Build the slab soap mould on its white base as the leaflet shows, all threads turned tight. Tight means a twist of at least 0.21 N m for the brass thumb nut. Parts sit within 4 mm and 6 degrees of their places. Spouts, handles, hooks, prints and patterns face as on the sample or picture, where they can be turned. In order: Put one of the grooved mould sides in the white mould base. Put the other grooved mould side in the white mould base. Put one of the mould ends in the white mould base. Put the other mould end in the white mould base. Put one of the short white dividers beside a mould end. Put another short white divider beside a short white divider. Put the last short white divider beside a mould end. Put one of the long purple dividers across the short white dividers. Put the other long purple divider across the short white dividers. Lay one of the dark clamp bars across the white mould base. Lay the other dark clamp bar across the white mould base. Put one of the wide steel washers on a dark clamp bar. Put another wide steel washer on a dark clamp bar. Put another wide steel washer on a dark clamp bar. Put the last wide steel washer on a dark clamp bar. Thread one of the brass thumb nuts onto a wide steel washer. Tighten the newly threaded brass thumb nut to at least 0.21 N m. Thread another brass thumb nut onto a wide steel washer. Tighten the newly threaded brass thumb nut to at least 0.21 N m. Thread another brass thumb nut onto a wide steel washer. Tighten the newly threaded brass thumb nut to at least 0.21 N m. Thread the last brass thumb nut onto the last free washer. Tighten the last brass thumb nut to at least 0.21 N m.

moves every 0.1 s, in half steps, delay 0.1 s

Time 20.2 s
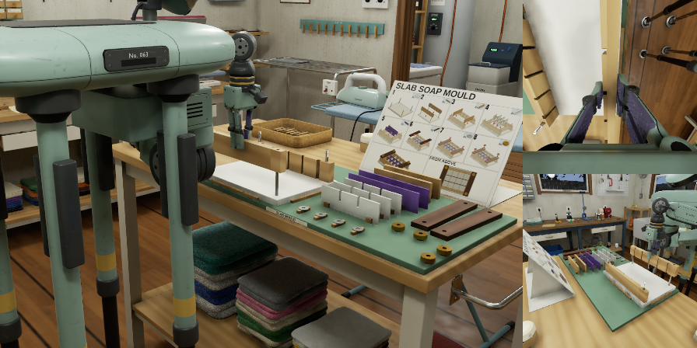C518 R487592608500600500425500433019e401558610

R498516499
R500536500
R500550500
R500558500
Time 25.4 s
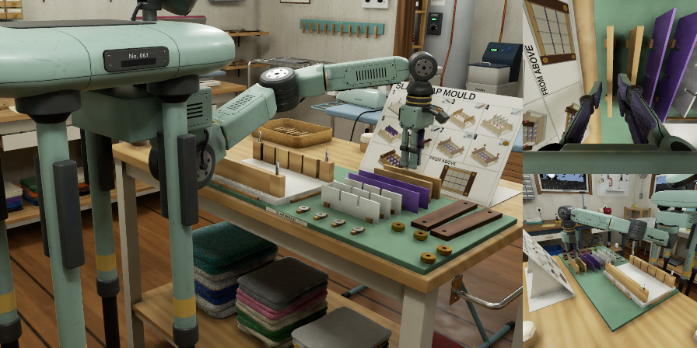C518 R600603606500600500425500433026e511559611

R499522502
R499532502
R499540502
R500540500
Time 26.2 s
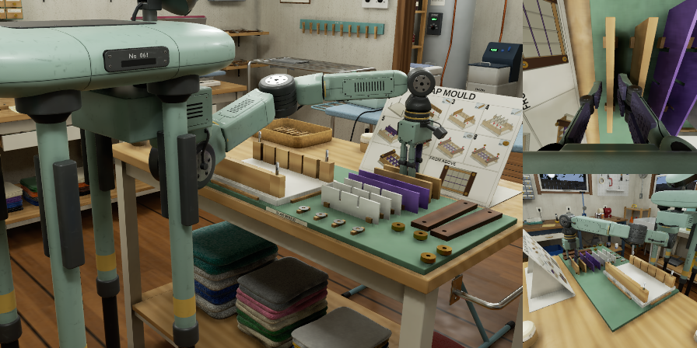C518 R600613606500600500425500433025e511563614

hold
R500498500
hold
hold
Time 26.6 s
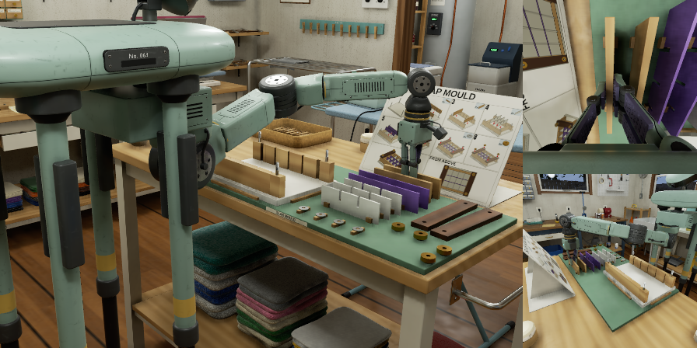C518 R600613606500600500425500433009e511563613

hold
hold
R500494500
R500484500
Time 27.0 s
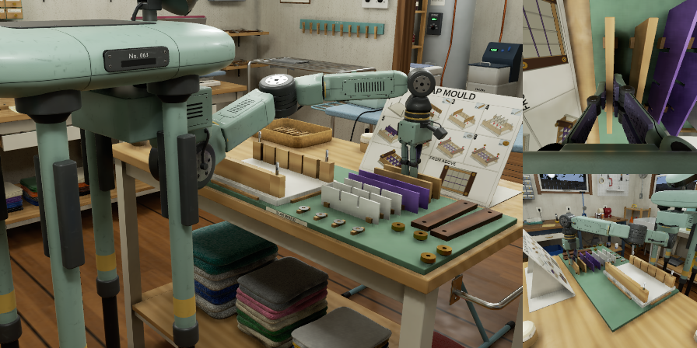C518 R600613606500600500425500433009e511563613

R497460501
R493438503500498500500
R477420507500490500500
R456414515500482500500
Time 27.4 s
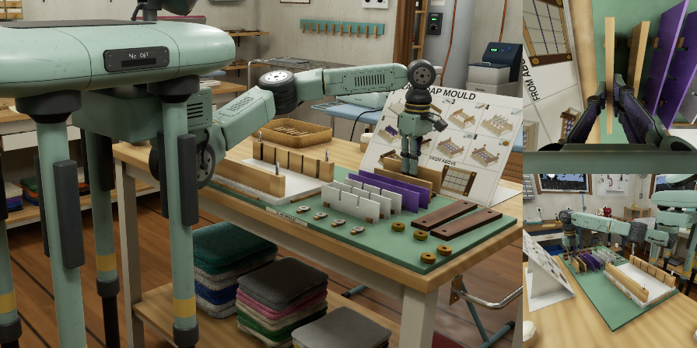C518 R600606607500600500426500433009e511560612

R423426525500470500500
R399446534500460500500
R381472539499454502500
R375490542497452501500
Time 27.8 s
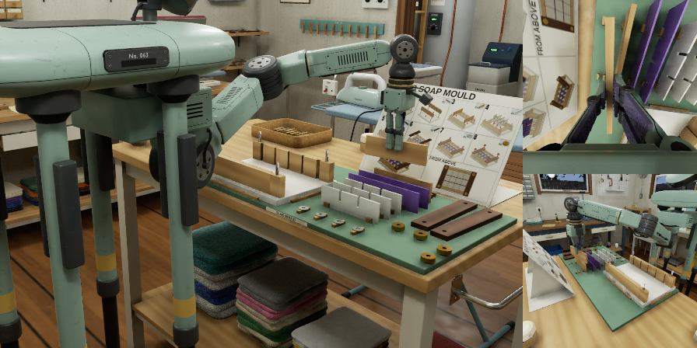C518 R586592611501600501440502420009e498551617

R373500541497450501500
R376502541496450502500e379506536
R376500541498452503500e383514529
R375502542499452502500e381510518
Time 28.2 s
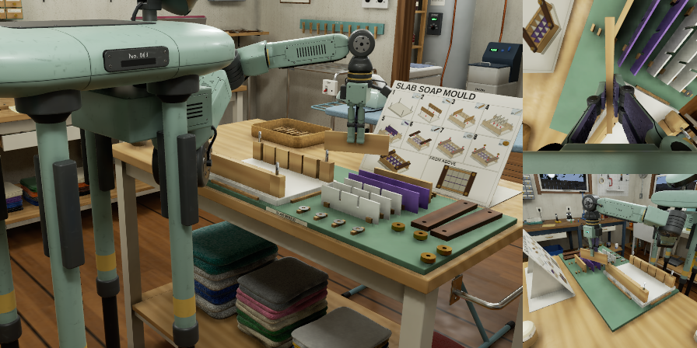C518 R564590618501600501466501406009e472548625

R376502541499450502500
R373500541499450502500
R376500541499450502500
R373500541499450502500
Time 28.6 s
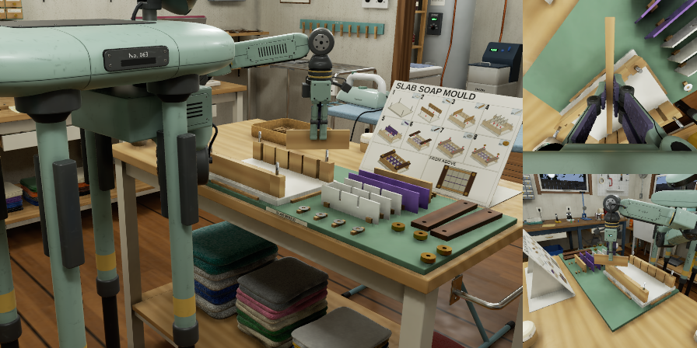C518 R536590627501600501504501400009e447549627

R376502541499452502500
R376500541499452502500
R376500541499452502500
R380500541500452500500
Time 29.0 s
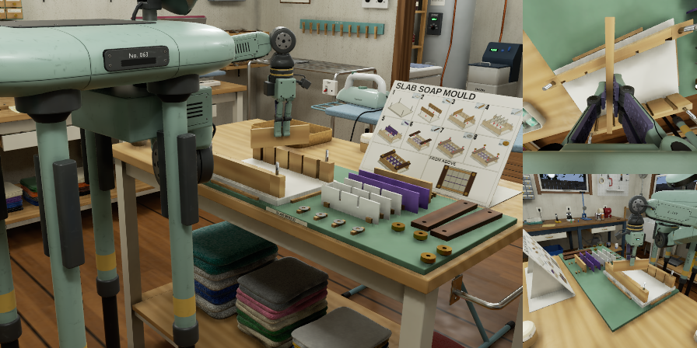C518 R510590636500600501538500407009e423549620

R396506534500458500500
R417510528499468502500
R449514518499480502500
R473514509
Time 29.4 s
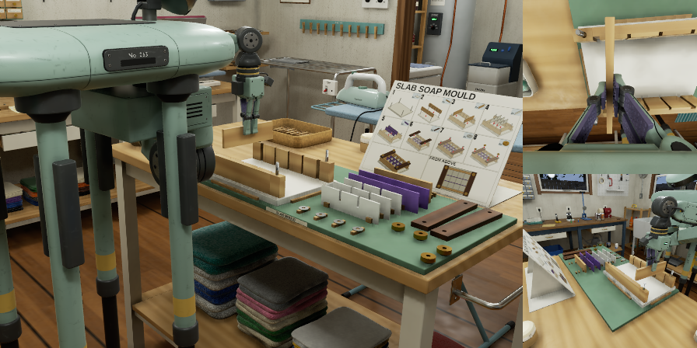C518 R489591643501600500563500422009e406551611

R492510502500496500500
hold
R500500500
hold
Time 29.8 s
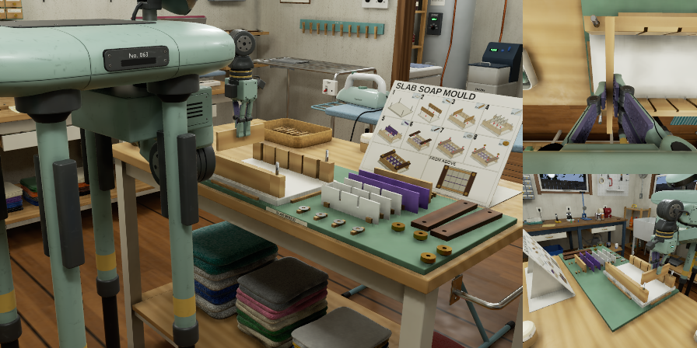C518 R486593644500600500567500425009e404552610

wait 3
R500502500502500501500
R500506500
R500510500
R500510500
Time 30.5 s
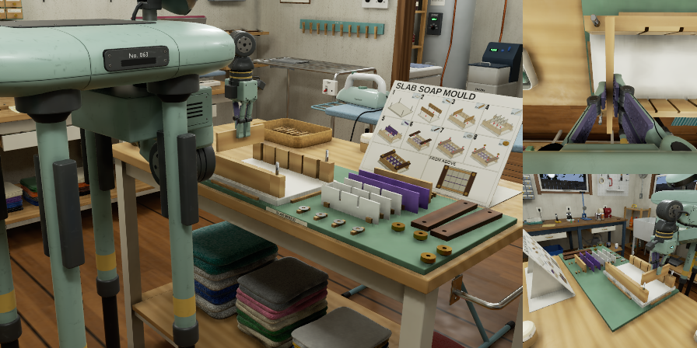C518 R486594644500600501567501425009e404552610

R500508500
R500506500
R500504500
hold
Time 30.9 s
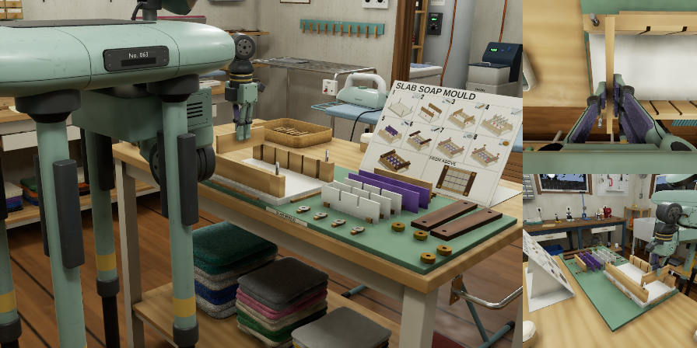C518 R486596644500600501567501425009e403552610

hold
R500506500
R500514500
R500530500499500502500
R500540500
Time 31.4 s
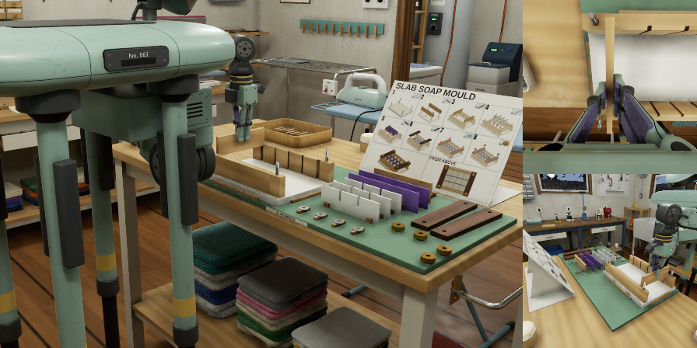C518 R486597644500600501567501425009e403553610

R500548500
R500546500
R500534500
R500520500
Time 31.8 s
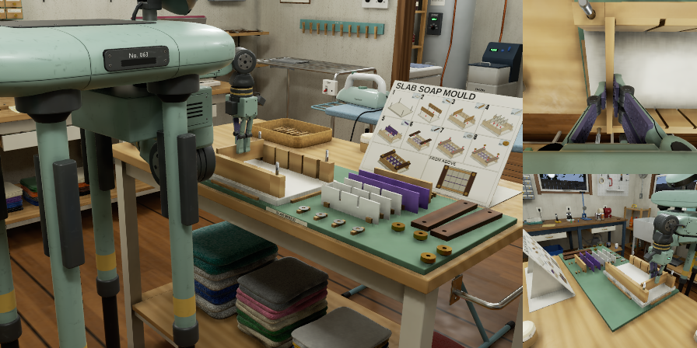C518 R486606644499600500567501425009e402557611

hold
R500504500500500500515
hold
hold
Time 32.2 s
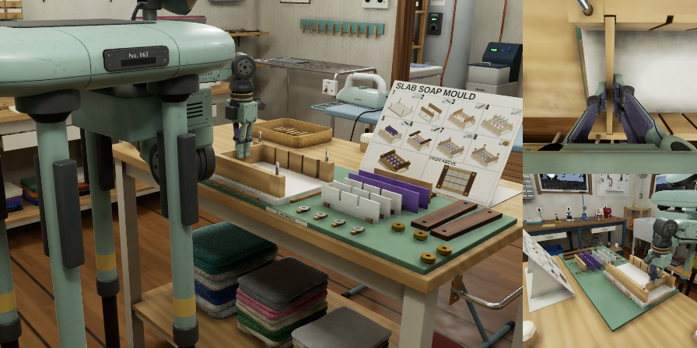C518 R486609644499600500567501425011e402558611

hold
hold
hold
R500492500
R501482498
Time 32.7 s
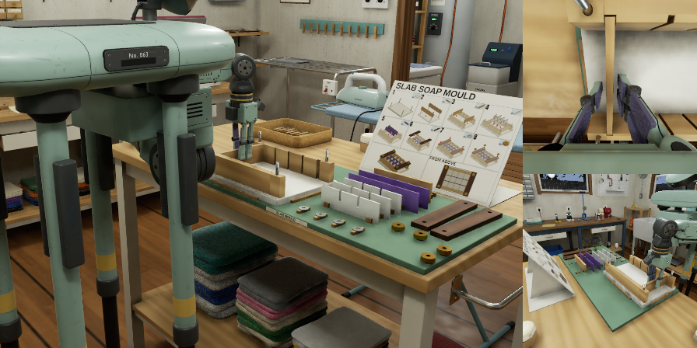C518 R486609644499600500567501425024e402558612

R505458496500502500500
R513436494500508500500
R537424485500518500500
R566428473500526500503
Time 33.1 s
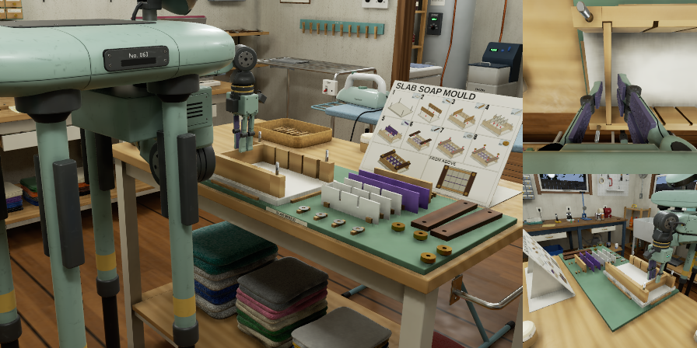C518 R487601643499600500565501424024e404555611

R595448460500538500503
R612472452500548500500
R622490448500552500500
R627496447500554500500
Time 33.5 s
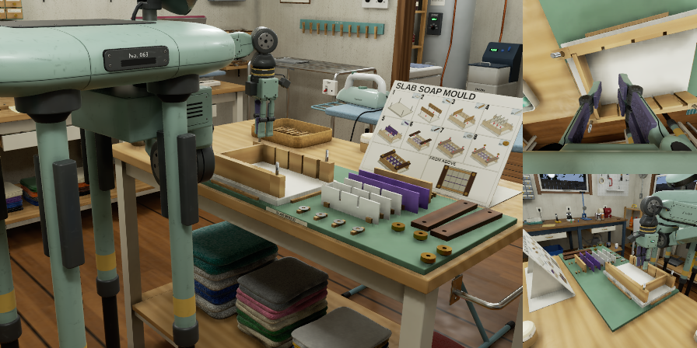C518 R504590636499600501544501410027e418549617

R624500448498552499500
R627500447498552499500
R623502449501552498500
R623502449501552498500
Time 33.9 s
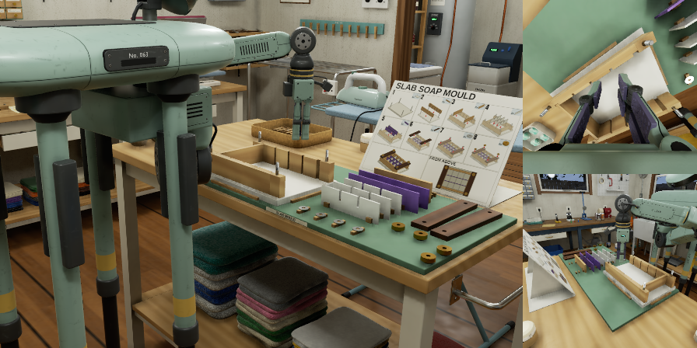C518 R529590625499600500508500400027e441548625

R624502448499554497500
R624500448499552497500
R624502448501552498500
R626508449501552498500
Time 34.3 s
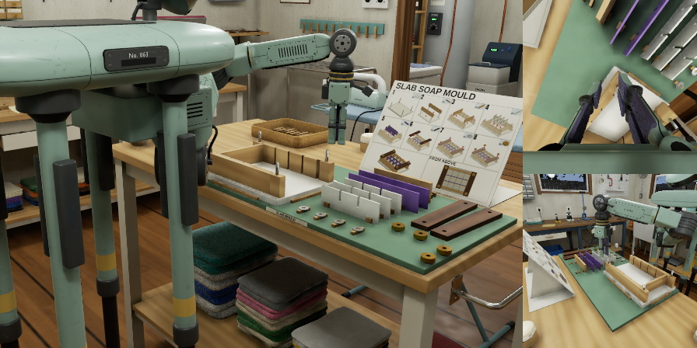C518 R554590615499600500472500404027e467549627

R625524450501552498500
R622542451501552498500
R604554458501544498500
R582556466499536497500
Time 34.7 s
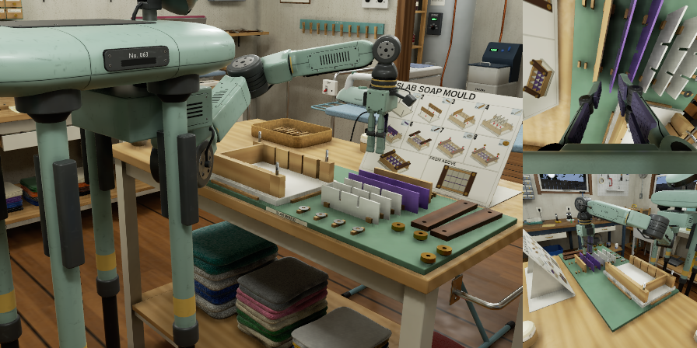C518 R577593605499600500442499418027e493553621

R552544481499522497500
R529528492501512498500
R510510499
hold
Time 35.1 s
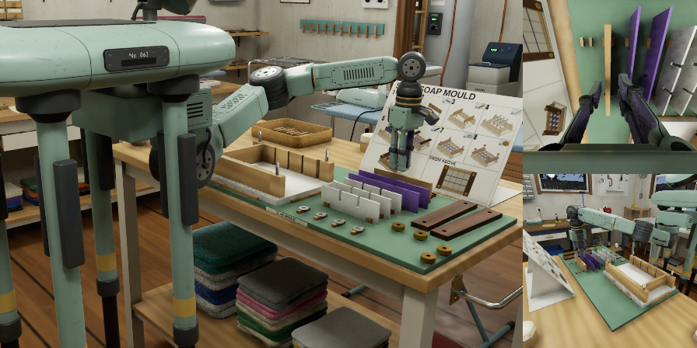C518 R592603599499600500425499434027e505559616

R501502503
hold
hold
hold
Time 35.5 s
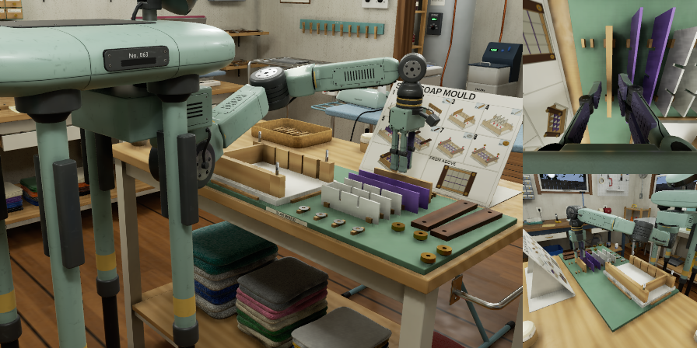C518 R592603599500600500425500434027e505559616

R500504500
R501508503
R501522503
R501534503
R501540503
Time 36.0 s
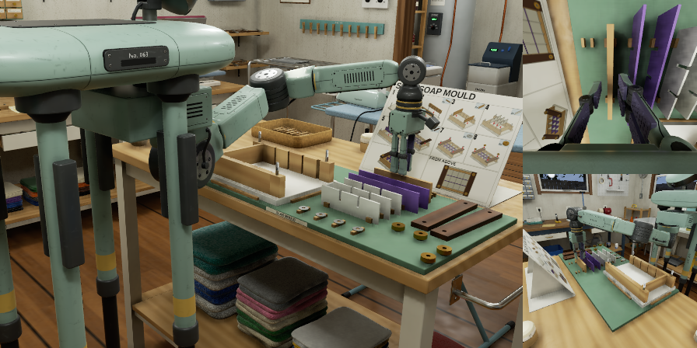C518 R592606599500600500425500434027e505560617

R502536501
R500528500
R498518499500500500473
R500506500
